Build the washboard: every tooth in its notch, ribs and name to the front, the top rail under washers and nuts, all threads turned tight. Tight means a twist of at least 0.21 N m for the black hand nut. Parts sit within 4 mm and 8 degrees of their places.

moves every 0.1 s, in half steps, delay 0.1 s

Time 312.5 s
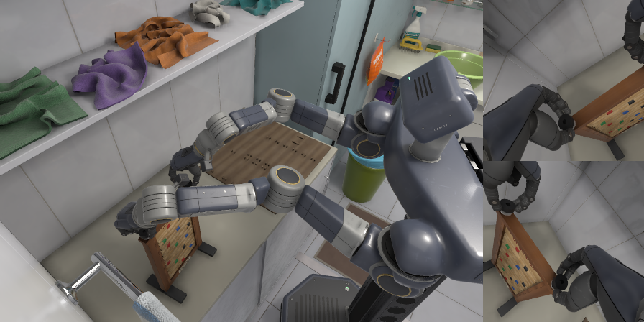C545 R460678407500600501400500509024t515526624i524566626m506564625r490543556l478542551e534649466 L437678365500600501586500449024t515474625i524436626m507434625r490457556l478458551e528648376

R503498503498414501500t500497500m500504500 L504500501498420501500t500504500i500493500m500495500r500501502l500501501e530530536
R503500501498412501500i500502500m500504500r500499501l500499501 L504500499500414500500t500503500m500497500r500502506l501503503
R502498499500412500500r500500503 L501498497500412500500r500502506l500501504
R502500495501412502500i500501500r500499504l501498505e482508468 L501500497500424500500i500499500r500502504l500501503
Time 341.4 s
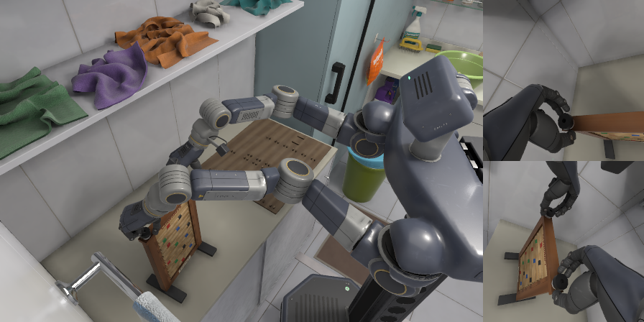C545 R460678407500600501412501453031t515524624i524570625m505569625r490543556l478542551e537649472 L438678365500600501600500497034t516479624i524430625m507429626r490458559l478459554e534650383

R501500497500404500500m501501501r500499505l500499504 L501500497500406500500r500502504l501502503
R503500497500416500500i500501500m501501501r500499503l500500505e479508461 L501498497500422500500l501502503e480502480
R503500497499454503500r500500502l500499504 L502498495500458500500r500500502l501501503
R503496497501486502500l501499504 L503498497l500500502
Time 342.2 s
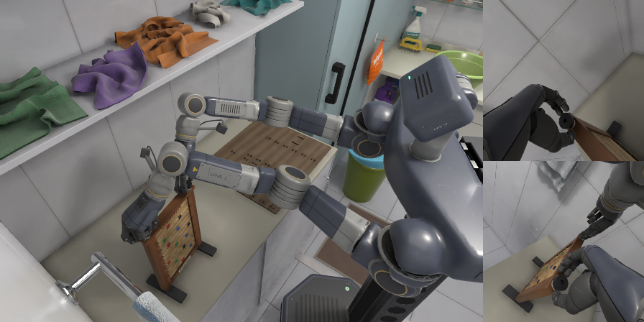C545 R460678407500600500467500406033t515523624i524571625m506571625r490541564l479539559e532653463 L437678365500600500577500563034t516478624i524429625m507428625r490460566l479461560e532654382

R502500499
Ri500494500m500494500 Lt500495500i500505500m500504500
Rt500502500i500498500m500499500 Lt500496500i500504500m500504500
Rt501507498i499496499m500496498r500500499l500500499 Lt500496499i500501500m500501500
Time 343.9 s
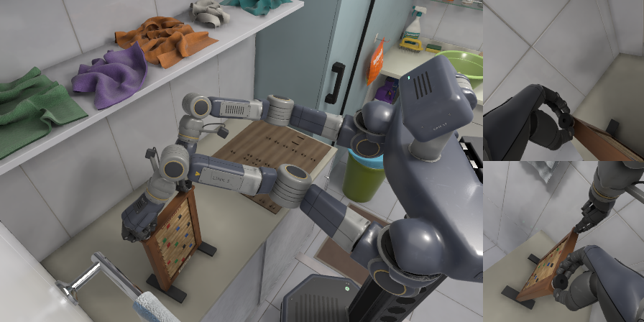C545 R460679407501600501446501416022t514528624i524565625m506564625r490541558l478541552e534654467 L437678365501600500589499546023t516472624i523435625m506434625r490459557l478459552e534654384

R504498499500596500500r500501499 L501500497499596503500t500485496i499507498m500506498r499499499l500499499
R503498497500598500500m500495498r500501499e500452489 L501500497498598501500t500484495i499508497e467462461
R501498497500598500500t502511497i498493498m500494498 L501498497500600500500t501483495m500506498r500498499
R501498497498600501500i498492498r500501499e481456447 L501498497500600500500
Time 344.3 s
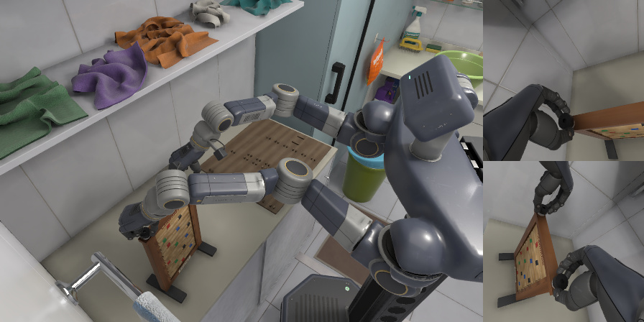C545 R460679407500600501404500472022t514529624i524566625m506565625r490542556l478542551e537646471 L437679365500600500597500476022t515472624i523435625m506435625r490458556l478458551e532647381

R501498497498592501500t502512497 L501498497501590502500t500482494r500499500
R502498499500554500500t503512497 L502498499501554502500t500481494m500506498
R504498499500518500500 L503498501500520500500
L503498503500504500500
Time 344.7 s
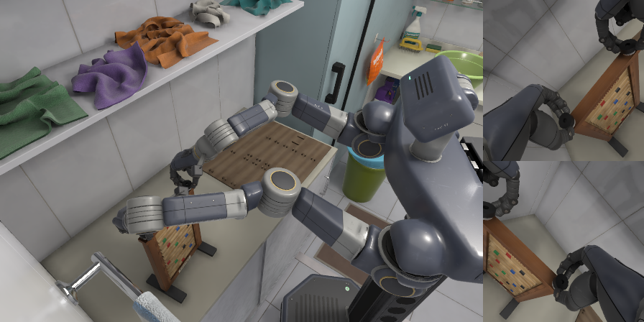C545 R460679407500600500405500532022t513528624i524565625m506565625r490543556l478542551e533639461 L437679365500600500566500425022t516472624i523435625m506435625r490457556l478458551e523642368

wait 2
R502498499
L503498501500500500500
hold
Lt498482494i499509498
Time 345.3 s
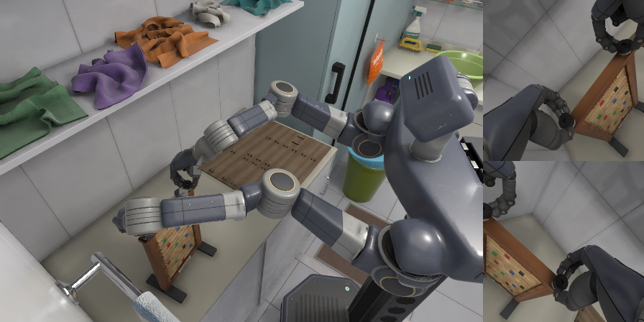C545 R460679407500600500406500533022t514528624i524565625m506565625r490543556l478542551e533639461 L437679365500600501565501424022t516472624i523435625m506435625r490457556l478458551e523642367

hold
hold
R502498499500492500500t502506498i499496499m500497499 L503500501499492498500t500490498i500505499m500504499
R502500499500480500500t500501500i500499500m500499500 L501500502497478499500t501499500i500500499m500501500
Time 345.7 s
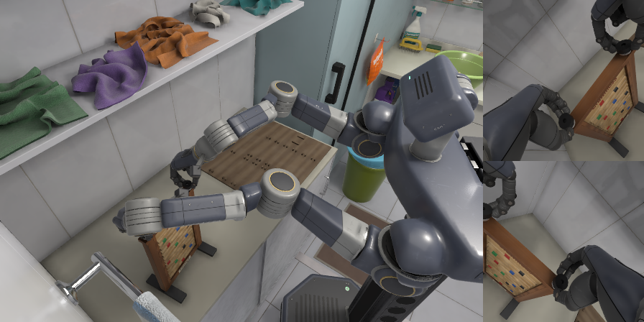C545 R460679407500600500406500533022t514528624i524565625m506565625r490543556l478542551e533639461 L437679365500600501565501424022t514472624i523435625m506435625r490457556l478458551e523642367

R502500499500448500500t500499500i500501500m500501500 L501500502497446499500t501501500i500498500m500499500
R504500499499418498500t499498500i500503500m500503500e519530551 L503500501499416498500t501502500i499496500m500497500
R504500501499406498500t500497500i500504500m500505500 L503500503499406498500t501502500i500495501m500495500
R503498501500406500500t500496500i500504500m500504500 L504500501497404499500i500497500e539534549
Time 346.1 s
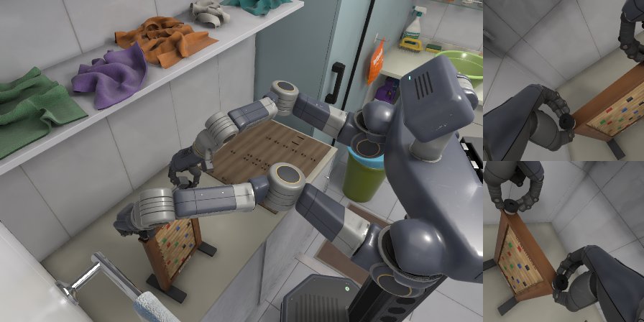C545 R460679407501600500400501496026t514526624i524567625m506566625r490543556l478542551e536643468 L437679365500600501588500453026t515475624i523434625m506433625r490457556l478458551e528645376

R502498499499406503500m500503500r500499502l500499501 L503500497497404499500i500499500m500498500
R502500499499406503500r500497503 L501500497498404501500t500502500r500502502l500501502
R502500499500404500500i500501500r500498506l501498505 L502500499498404501500i500499500m500499500r500503504l500501503
R501500497502404499500t501500500m501501500r500499504l501499503e482514468 L502500499498406501500r500502506l501502506e480510482
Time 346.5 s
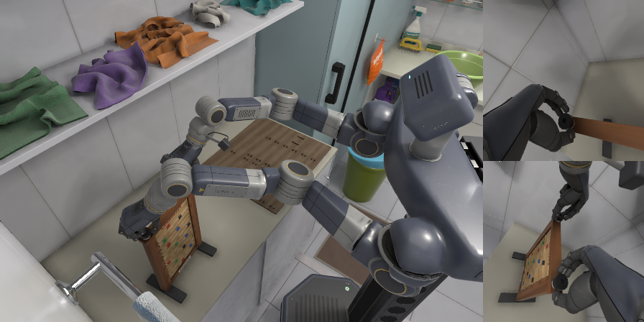C545 R460679407500600500427500432033t514522624i524571625m506570625r490541557l478541552e536653471 L437679365500600501597499523031t515476624i523431625m506430625r490457556l478458551e535653384

R503500497501434502500r500500503l500499503 L502500495498434501500i501498500l501501504
R502498495500472500500r500500502l500499504 L502498493500472500500r500500503l500500503
Rr500500502 Lr500500502l500500502
R504498501503500501500r500500502l501500504 Lr500500502
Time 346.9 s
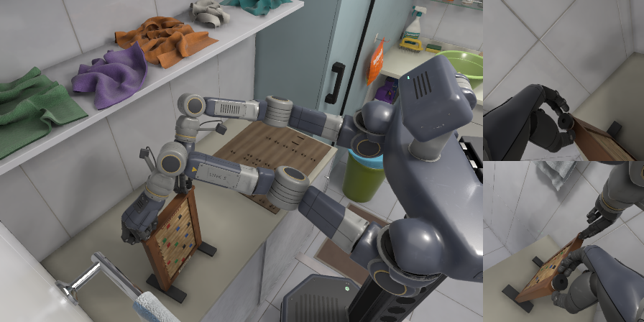C545 R460679407500600499467499406034t515522624i524571625m507571625r490540562l478539556e532653463 L437679365500600500576500565034t515477624i524429625m506429625r490460562l478460556e532654382

Rr500500502l501500502 L504498501r500500502
Rr500500502 Lr500500502l500500501
Rr500500502 Lr500500502
R502498499
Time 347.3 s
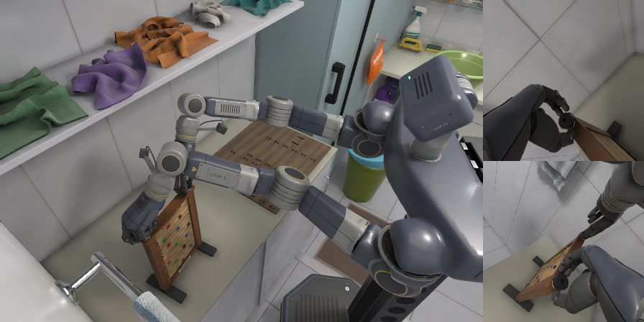C545 R460679407500600500467500406034t515522624i524571625m507571625r490540565l479539560e532653463 L437679365500600500576500565034t515478624i524429625m506429625r490460565l478460558e532654382

Ll501501501
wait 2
Rt500505500i500495500m500495500 Lt500495500i500504500m500504500
hold
Rt500505500i500495500m500495500 Lt500495500i500504500m500504500
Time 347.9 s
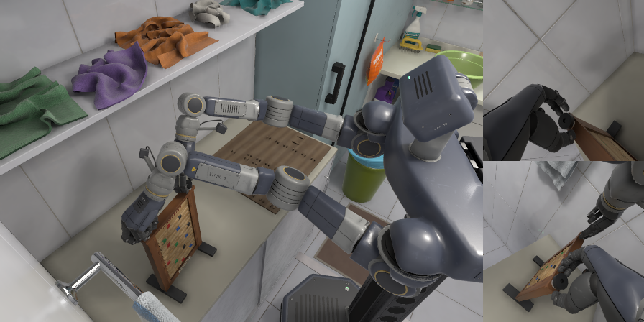C545 R460679407500600500467500406032t515523624i524570625m507570625r490540566l479539560e532653463 L437679365500600500576500565032t515477624i524429625m506430625r490460566l479461559e532654382

Rt500504500i500496500m500496500 Lt500496500i500504500m500504500
Rt500505499i499497499m500497499r500500499l500500499 Lt500498499i499500500m501500500
Rt501513496i499494498m499494497r500500497l500500498 Lt501491497i499503499m500503498r500500498l500500499
Rt502518494i499492497m499492496l501500497 Lt501483495i499506498m500507497r500500497l500500497
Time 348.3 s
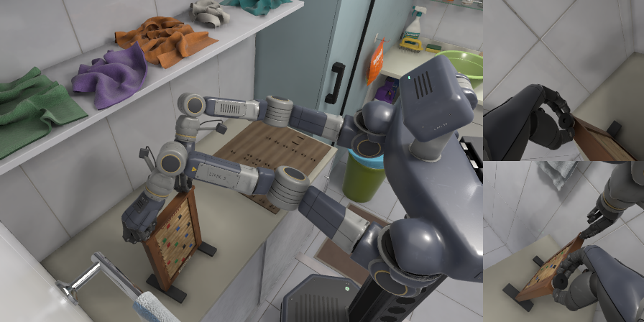C545 R460679407500600500467500406024t515527624i524566625m507566625r490540565l479539559e532652463 L437679365500600500576500565025t515473624i524433625m506433625r490460566l479461559e532654382

Rt502517495r500500497 Lt502481494i499508498m500509497l501500497
Ri499491497r500500497l501501497 Lr500500497
Rt502516495r500500497 Lr500500497l501499498
R504498499500502500500t502517495r500500497l500500498 L502498499501502502500t501482495l500500498
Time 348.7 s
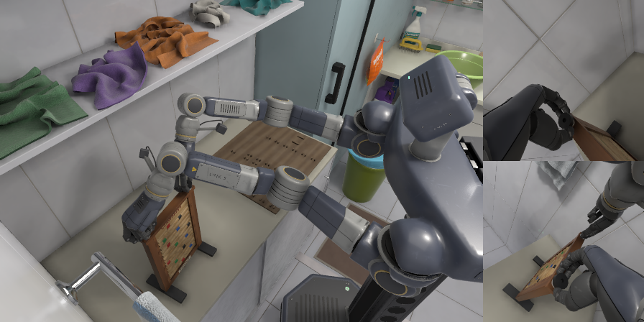C545 R460679407500600500467500406021t515529624i524565625m506565624r491540561l480539556e532653463 L437679365500600500576500565022t516471624i523435625m507434625r490460562l479461556e532654382

R504498499500504500500r500500497l500500498 L502498499501504502500m499508497r500500497l500500498
R504496499500506500500 L504498499500506500500l500500498
R504496499500506500500t503517495r499501498l500501498 L503498497500508500500
R504498499500522500500 L501498497500522500500i499508498r500499497l500499498
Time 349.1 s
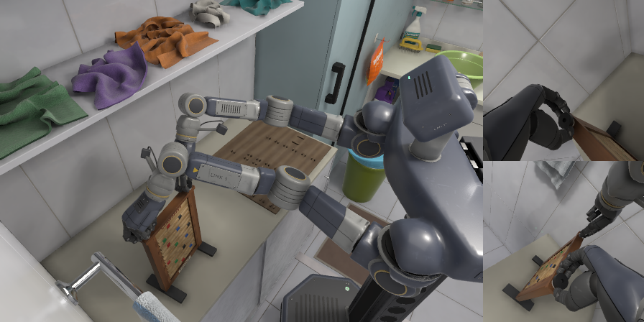C545 R460679407500600500464500407021t514529624i524565625m506565624r491540558l479540553e532653463 L437679365500600500578500563022t515471624i523434625m506434625r490460559l479460554e533655382

R502498499500556500500 L502498499500556500500e510492511
R502498499500584500500r500501499l500501499 L504498499500584500500
R504498499501594502500 L504498499500594500500r500499499l500499499
R504498499501594502500e512462515 L502500499500594500500
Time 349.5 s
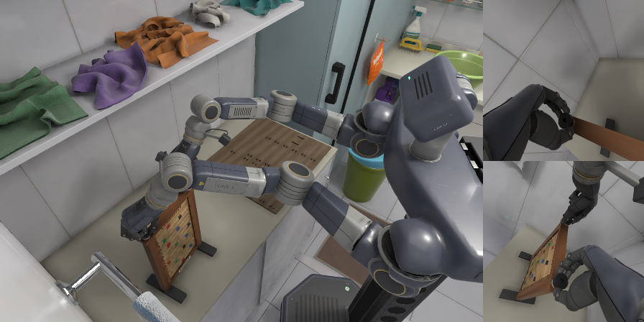C545 R460679407500600501426501433021t515529624i524566625m506565624r490541557l478541552e536653470 L437679365501600500598499521022t515471624i523434625m506434625r490459557l479460552e535653385

R501498497500596500500i498491498r500501499l500501499 L501498497501594502500
R501498497498596501500e490450467 L502498499501596502500i499507498r499499499l500499499e455462448
R501498497498598501500 L500500500500598500500
R500498500500592500500 L500498500500594500500
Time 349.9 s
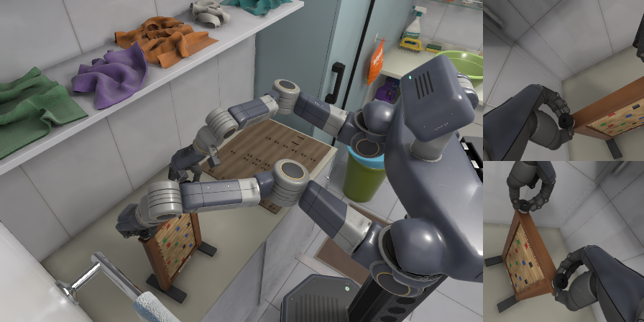C545 R461679407500600500400500498021t515529624i524566625m506565624r490542556l478542551e536643470 L437679365500600500588500452022t515472624i523435625m506435624r490458556l478458551e530645378

R500496500500558500500 L502498499501560502500
R502496499500522500500 Lt500483495m500506498r500499500
Rt503516495m500494498r500501500
hold
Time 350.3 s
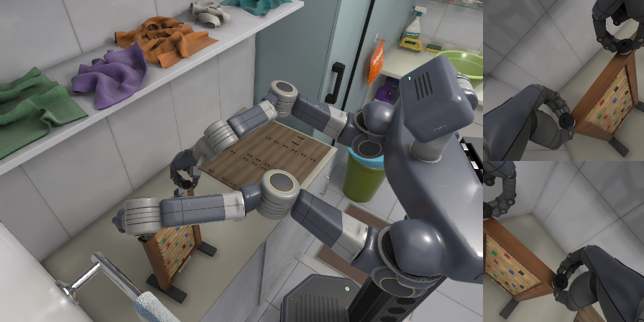C545 R460679407500600501406500533021t514529624i524565625m506565624r490542556l478542551e533639461 L437679365500600500565501424022t516471624i523434625m506435625r490457556l478458551e523643367

Rt503515496i499492498
Lt499484495
Rt502514496
Rm500495498
R502496499t502513496
Ri499493498
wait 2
R502496499500492500500t501507498i499496499m500498499e504496505 L503498501500492500500t499492498i500503499m500503499
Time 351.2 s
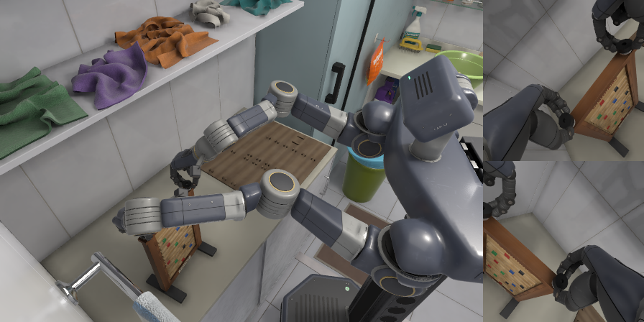C545 R460679407500600500406500533022t515528624i524565625m506565625r490543556l478542551e533639461 L437679365500600501565501424022t516471624i523434625m506435625r490457556l478458551e523643367

R502496499500478500500t500501500i499500500m500499500 L503498501500480500500t501500500i500501500m500501500e510498516
R504496501500448500500t500499500i500502500m500502500 L503500503499448498500t500501500i500498500m500498500
R504498501500418500500t500498500i500503500m500503500 L503500501499416498500t500502500i500497500m500497500
R504500501497406499500t500497500i501504500m500504500e517544547 L503500503497404499500t500502500i500495500m500495500e547530566
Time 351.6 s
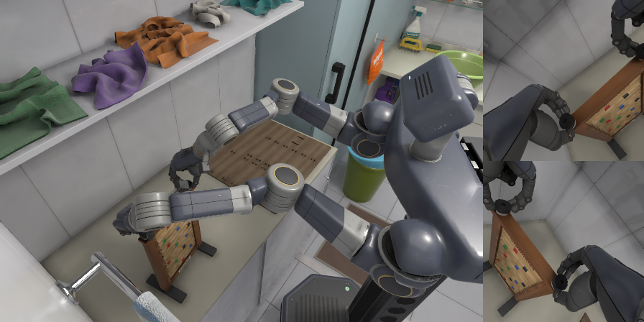C545 R460678407500600501401500513024t515527624i523567625m506566625r490543556l478542551e535640465 L437679365500600501579501438025t515474625i523434625m506435625r490457556l478458551e526643372

R503500501497406499500t500497500m500503500 L503500503497404499500i500497500m500497500
R501498502500406500500 L504500499497404499500t500503500m500498500r500501501l500501501
R502500499501406502500t500498500i500501500m500502500r500498503l500500503 L502500495498406501500m500499500r500500503l501503503
R503500497501404502500r500498506l501498505 L501498496498418501500i500499500r500501504l500501504
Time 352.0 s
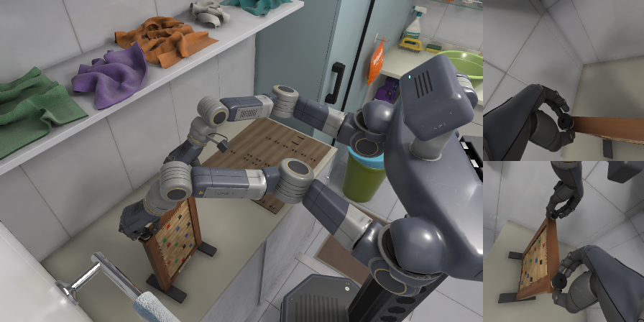C545 R460678408501600500421501438031t515524624i524571625m506570625r490543556l478542551e537649472 L437679365501600501599499514032t515477624i523430625m506430625r490458557l478459551e534650384

R503500497500404500500r500499504l501498506e483516472 L501500497500434500500m501499500r500502507l501502504e490510491
R503500497500434500500r500500502l500499503 L503500497500460500500l501501506
R501498497502472499500r500500502l500500502 Lr500501504l501501504
R503498497l500500502 L503498497r500500502
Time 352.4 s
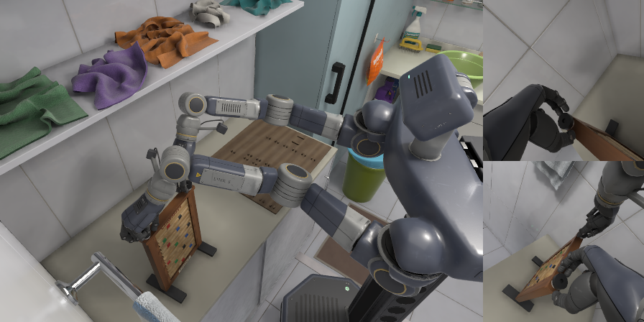C545 R460678407501600500466500406033t515523624i524571625m506571625r490541561l478540557e532652464 L437679365500600500585500552034t515478624i523429625m506429625r490460564l479461557e534654384

R504498499501500502500r500500502 Lr500500502l500500501
Rr500500502 Ll500500501
Rr500500502l500499501
Rr500500502
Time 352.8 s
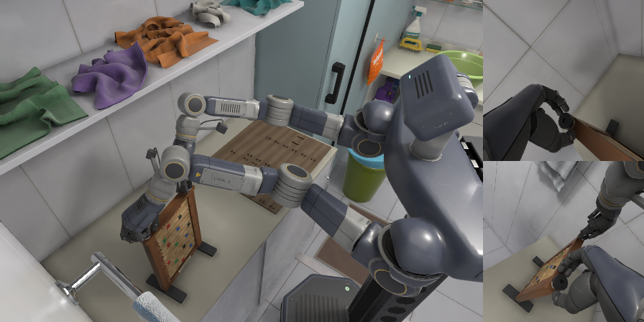C545 R460678407500600500467500406033t515523624i524571625m506571625r490541564l478540559e532652463 L437679365500600500586500552034t515478624i523429625m507429625r490460566l478461559e534654384

hold
R504500499r500499501
R504500499l501500500
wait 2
Rt500504500i500495500m500496500 Lt500495500i500504500m500504500
L503498497
Rt500504500i500495500m500496500 Lt500495500m500504500
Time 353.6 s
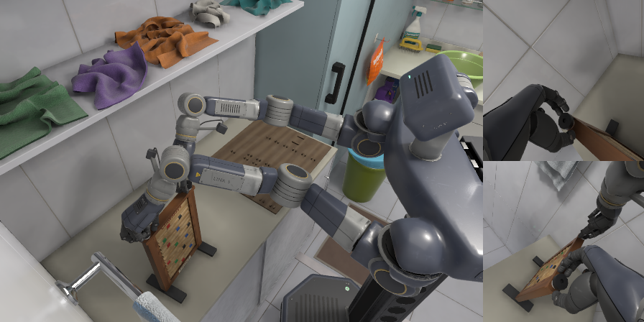C545 R460678407500600500467500406032t515523624i524570625m506570625r490540566l479539559e532652463 L437679365500600500586500552032t515477624i523430625m507430625r490460566l478461559e534654384

R504500499500502500500t500504500i500496500m501496500 Lt500496500i500504500m500504500
R504500499500504500500t500499500i500499500m500501500 Lt500499500i500499500m499500500
R504498499500504500500t501507498i499496499m500498499r500501499l500500499 Lt500493498i500502500m500503499r500500499l501500499
R504500499500506500500t502515496i499493498m500495498r500500497l500500497 Lt501486496i499505499m500506498r500500497l501500497
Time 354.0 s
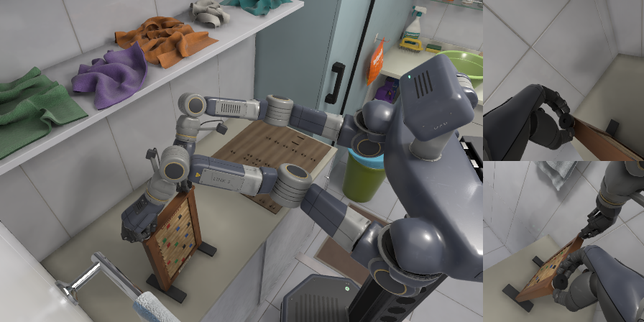C545 R460679407500600500466500406025t515526624i524566626m506566625r490540566l479539559e532652464 L437679365500600500586500552025t515473625i524433625m507433625r490460566l478461559e534654384

R502500499500514500500t502519494i498490497m500492497 L504500499501504502500t501483495i499508498m500508497
R501498497502544499500t502518495r500500497 L504498499501528502500r500500497l501500497
R501498497502578499500t502518495i498489497m499491497r500500497l501501498 L502498499500556500500t501483495i499509498m499510497r500500497l501499497
R502498499501592502500l501501498e523478539 L502498499500576500500t501482495e501474497
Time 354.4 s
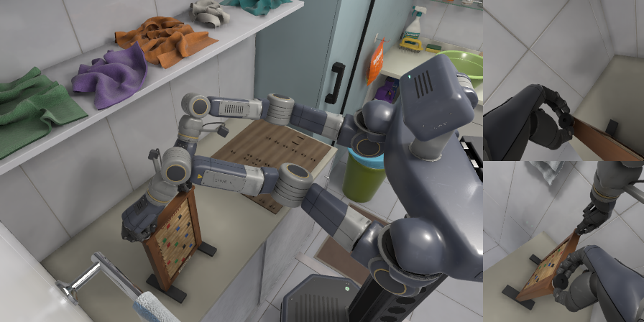C545 R460679407501600501450501413022t514528624i524565625m506565624r491540563l479539557e534653467 L437679365500600500590500544022t515471624i523434625m506433625r490460563l479461556e535654384

R502498499499594503500i499490497m500492498r500500497l501501498 L502498499500588500500r500500497l500500498
R502498499498596501500l500500498 L502500499500594500500r500499497l500500498
R501500497500596500500t502516495m500493497r499500497l500500498e493450475 L501500497500596500500t501485496i499507498m501508497e461462451
R501500497500598500500i498491497r499501498l500500498 L501500497501598502500t500486496i499506498m501507497r500499498l500499498
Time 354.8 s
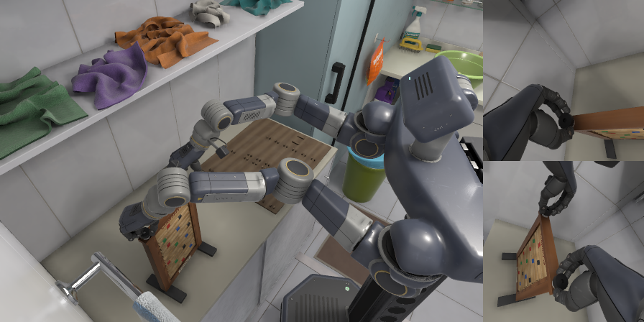C545 R461679407500600500406500466022t514528624i524565625m506565625r491540560l479540554e537646472 L437679365501600500598499482021t515471624i524435625m505434625r490460559l479461553e533648382

R502498499500598500500t503515496i498492498m499493498 L502500499501598502500t500487496i499505498m501506497r500499498
R502498499500570500500m500494498r500501499l500501499e483474447 L504498499501568502500t500488497i499504499m500505498l500499499
R503498501500530500500r500501499l500501499 L502498499501528502500t500487496r499499499l500499499
R503498503 L503498501498506501500t499486496i499506499m500506498r499499499
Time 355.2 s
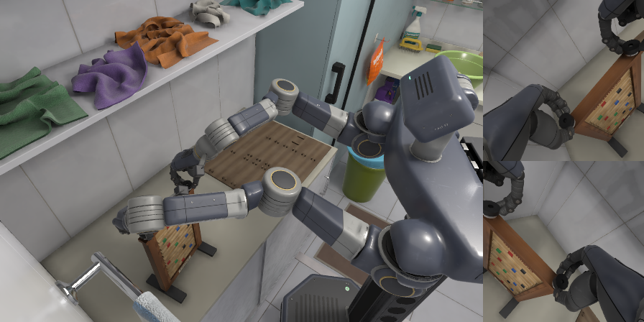C545 R460679407500600501405500530022t514528624i524564625m506565625r490541558l479541552e534638462 L437679364500600501567500426022t516471624i524434625m506434625r490458557l479459551e523642368

Rt502515496r500501499
Rt502513497i499493498m500495498 L503498501t498487496r500499499
R503498501500494500500t501506499i500497499m500498499 L503498501500494500500t499494498i500502499m500503499
R503500501500486500500t500499500i500501500m500501500r500499500 L503498501500486500500t500501500i500499500m500499500r500501500
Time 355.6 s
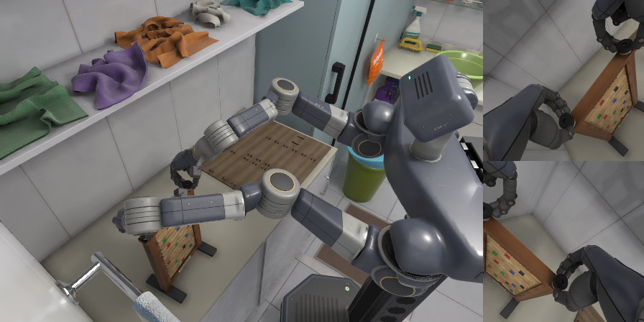C545 R460679407500600501406500533022t515528624i524565626m506565625r490542556l478541551e534637461 L437679365500600500565500424022t516471624i523434625m506434625r490457556l478459551e523642367

R503500501498458501500t500499500i500502500m500502500 L503500501500458500500t500502500i500498500m500498500r500501501e524504536
R504500501497424499500t499498500i500503500m500503500 L503500501500424500500t501502500i500497500m500497500
R504500501499408498500t500497500i500504500m500504500 L505498502500408500500t501503500i500496500m500496500
R503500501500406500500t500497500m500504500e510544534 L505498502498404501500t501503500e541534555
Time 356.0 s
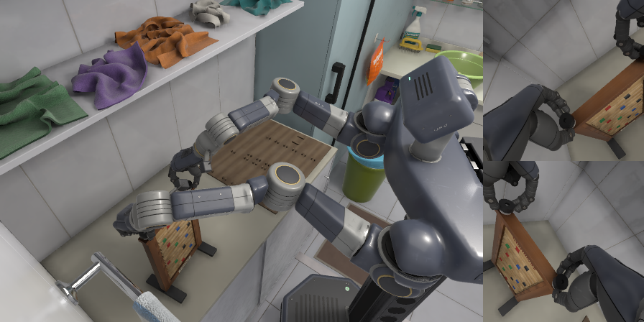C545 R460679407500600500401500510026t515526624i524567626m506567625r490541557l478541551e536641468 L437679364500600501581500441026t516474624i524433625m506433625r490458556l478459551e528644375

R502498499499406503500 L502500499498404501500t500503500r500500501l500501501
R501498497498406501500i500502500m500501500r500500503l500500503 L501500497500406500500t499502500r500501504l500501503
R501500497500404500500t500499500r500499504l500499503 L501500496499406498500r500501503l501502506
R501500497501402502500r500499507l500498506e472516446 L501500496499402498500r500501507e481518483
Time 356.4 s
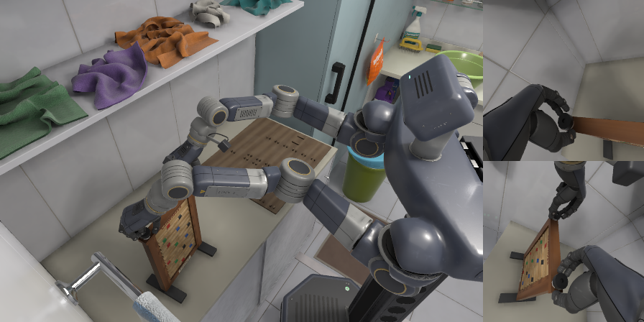C545 R461679407501600500423500436032t515523624i524570626m506571625r490541557l478541552e536651472 L437679365500600501598500518033t516477624i524429625m506429625r490459558l478460552e535652385

R503500497501424502500 L502500495498422501500t499500500l500500503
R503498497501462502500r500500504l500500503 L503496497499462503500l500500503
Rl501500502 Lr500500502l500500502
Rr500500502 L506498498
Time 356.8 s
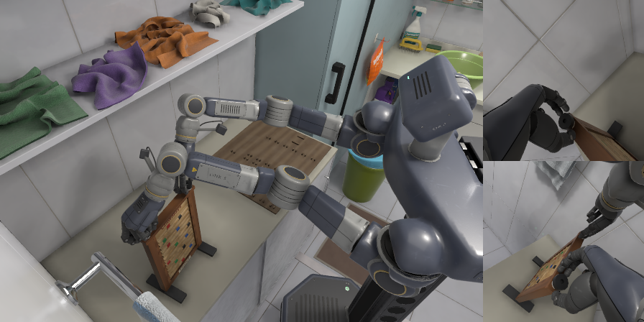C545 R460679407500600500467500406034t515523624i524571626m506571625r490540564l478539558e532653463 L437679365500600499576501565034t515478624i524429625m506429625r490460565l478461557e532654382

Lr500500501l500500501
Rl500500501
hold
R502500499 L500500500
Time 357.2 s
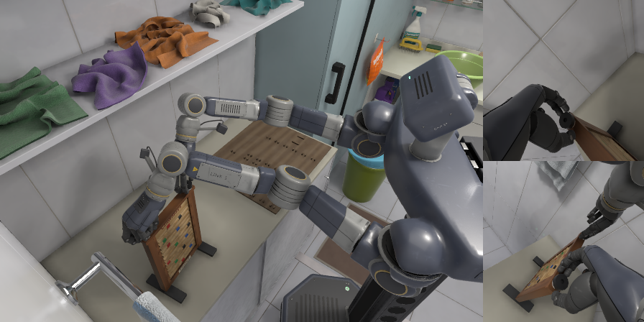C545 R461679407500600500467500406034t515523624i524571626m506571625r490540566l479539559e532652463 L437679365500600499576501565034t515478624i524429625m506429625r490460566l478461559e532654382

R502500499
hold
hold
Rt500504500i500495499m500497500 L504500499t500496500i500504500m500504500
Ri500494499m500496500 Lt500495500i500505500
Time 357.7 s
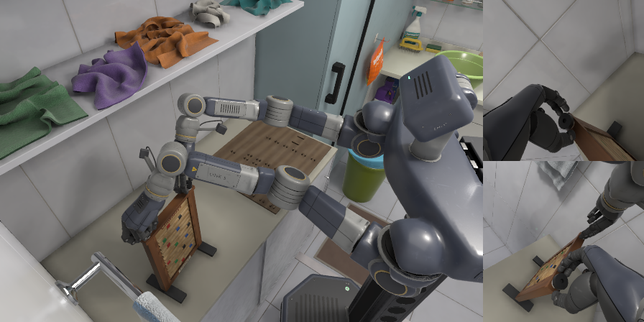C545 R460679407500600500467500406034t515523624i524571626m506571625r490540566l479539560e532652463 L437679365500600500576500565034t515478624i524429625m506429625r490460566l478461559e532654382

Rt500504500i500495500m500496500 L504500499502500499500t500495500i500505500m500505500
Rt500504500i500496500m500496500 Lt500496500i500504500m500502500
Rt500499500i500501500m500501500 Lt500498499i500501499l501500500
Rt500507498i499498499m500498499r500501499l500500499 Lt501491497i499504498m500504498r500500498l501500499
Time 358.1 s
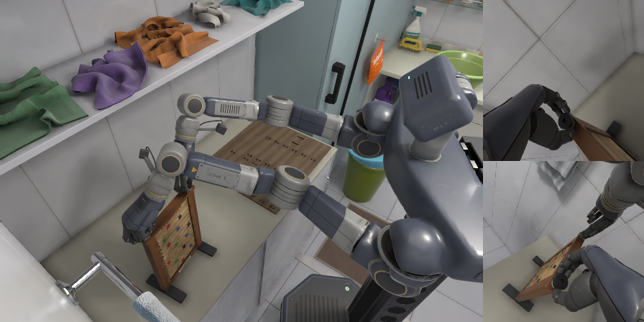C545 R460679407500600500467500406025t515526624i524566625m506567625r490540566l479539560e532652463 L437679365500600500576500565025t515473624i524434626m506433625r490460566l478461559e532654382

Rt501515496i499494498m500495498r500500497l500500497 Lt501484495i499508498m500508497r500500497l501500497
Rt502519494i498491498m499492497l501500497 Lt501483495i499509498m500509497
Rr500500497 Lt501483495i499509498m499510497r500500497l501500497
Rt502518495i499491498m499492498r500500497l501501498 Lr500500497
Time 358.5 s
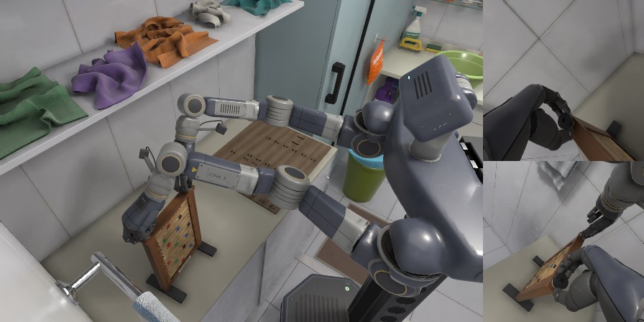C545 R460679407500600500467500406022t515528624i524566625m506566624r490540564l479540557e532653463 L437679365500600500576500565022t515471623i524435625m506433625r490460564l479461557e532654382

R503498497500502500500i499490497r500500497l500500498 L502498499500502500500l501499498
Rr500500497l500500498 L504498499500504500500m500510496r500500497l500500498
R504498499500504500500t502515496i499493498m500495498r500500497l500500498 L503498497501504502500
R504498499500506500500t501512497i499495499m501497499l500501498 L503498497500506500500t502483495r500499497l500500498
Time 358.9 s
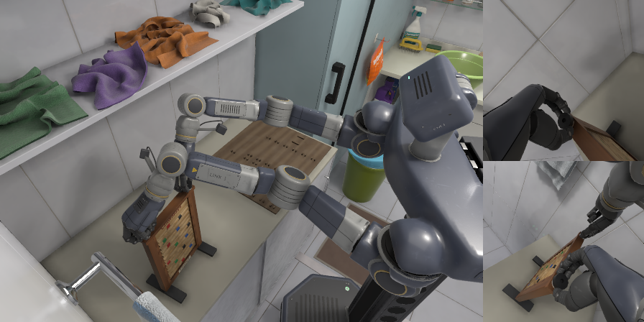C545 R460679407500600500466500406021t515528624i524565625m506564625r491540560l479540554e532653463 L437679365500600500577500564021t515471624i524436625m506433625r490460560l479460554e532654382

R504498499500514500500r500501498l500501498 L504498499500514500500
R502498499500546500500t502511497l500501498 L504498499500544500500e513492512
R502498499502578499500r499501499 L504498499500578500500t500486496i499506498m500507497r500499498l500499499
R504498499501592502500e523472539 L504498499501592502500t499489497i499505499m500506498
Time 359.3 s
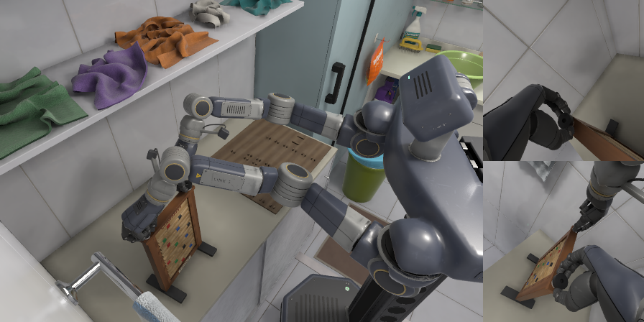C545 R460679407501600500443501418022t515528624i524566625m507565625r491541558l479541552e534653467 L437679365501600500590499543020t516470624i524436625m506434625r490459558l479460552e534654384

R503498497501596502500t501512497i499493498m499495498r499501499l500501499 L501498497501594502500t499486496i499507498m500508497l500499499
R501498497500596500500t502515496i499492498m499494498 L501498497500596500500t500484495i499508498m500509497r499499499l500499499
R501500497498596501500t502517495i499491497m499492497r500501499e492450473 L501498497498596501500t499488497i499505499m500507498e461460451
R501500497498596501500r500502499 L501498497499596503500t499489497m500506498r499499499
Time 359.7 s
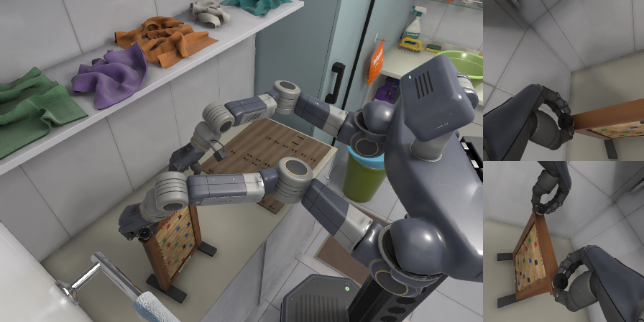C545 R460679407500600501403500475022t515528624i524565625m506565625r490541557l478542551e537645472 L437679365501600500596499473021t516471624i524436625m506434625r490458556l478459551e533647382

R501498497500598500500m500493497 L502498499501598502500t499487497
R500498500500572500500e479476442 L501498497501570502500t499486496i499505498m500506498r500499500
R500498500500530500500 L501498497500530500500t499486496
Rt504518495 Lt498488496
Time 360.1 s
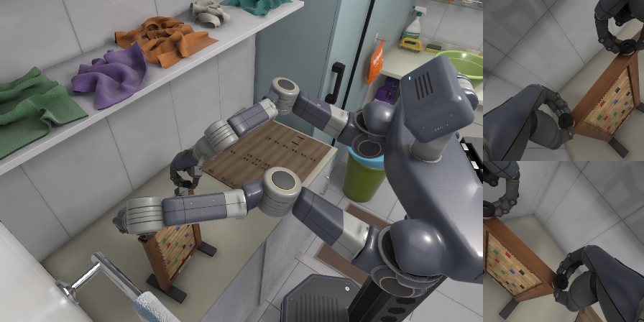C545 R460679407500600501405499533022t514528624i524565625m506565624r490543556l478542551e534637462 L437679365500600501566501425021t517471624i524436625m506434625r490457556l478458551e523642368

R503498501 L503498501500500500500
hold
Rt502511497i499495499m500497499
R502498499500494500500t501505499i499498500m500498500 L504498499500494500500t499494499i500502500m500502499
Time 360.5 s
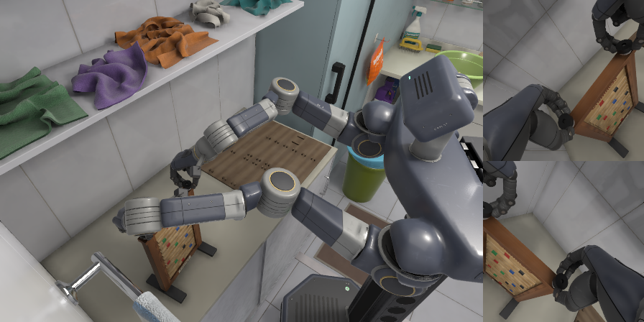C545 R460679407500600500406500533022t515528624i524565625m506565624r490543556l478542551e534637461 L437679365500600501565501424021t516472624i523436625m506435625r490457556l478458551e523642367

R502498499500486500500t500499500i500501500m500501500 L502498499498486501500t500501500i500499500m500499500
R502498499500458500500t500499500i500502500m500502500 L502498499497458499500t500502500i500498500m500498500e521506535
R502500499500424500500t500498500i500503500m500503500 L502500499499424498500t500502500i500497500m500497500
R503500503497408499500t500498500i500503500m500504500e517540553 L503500501500408500500t500503500i500496500m500496500e547526564
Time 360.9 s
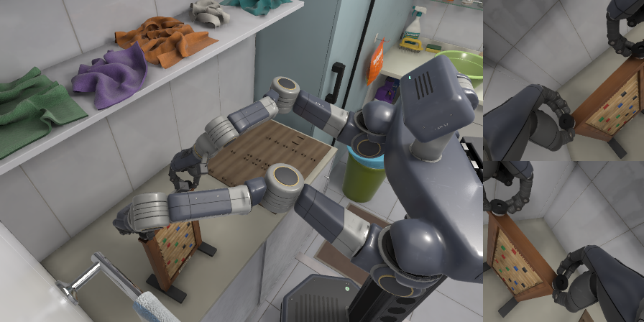C545 R460679407500600501400500510026t515525624i524566625m506566625r490543556l478542551e535638464 L437679365500600501581500441026t516474624i524434625m506433625r490457556l478458551e525642372

R503498503497406499500t500498500 L503500503498406501500
R503498501498406501500t500498500i500502500r500499502l500499501 L504498501498406501500
R501500497498406501500i500502500m500502500r500497503l501497503 L503500497500406500500t500501500i500499500r500501502l500501501e516534522
R501500497501404502500r500499505l500499504 L501500497500404500500i500499500r500500504l501502505
